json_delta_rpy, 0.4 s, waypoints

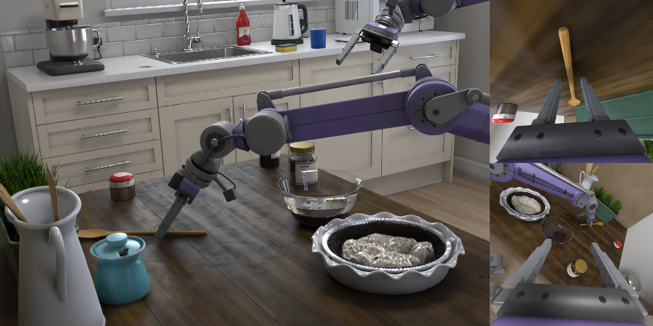R 436 -96 307, 37 77 -52, 92 -22 32, 80. L 799 279 16, 56 13 -82, -22 97 0, 37. Camera 245 1386 527, 30 -91 -29, -95 -30 -5

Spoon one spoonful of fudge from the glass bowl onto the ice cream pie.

{"left": {"position": {"x": 0.0, "y": -0.3, "z": 0.1}, "grip": 0.00}}
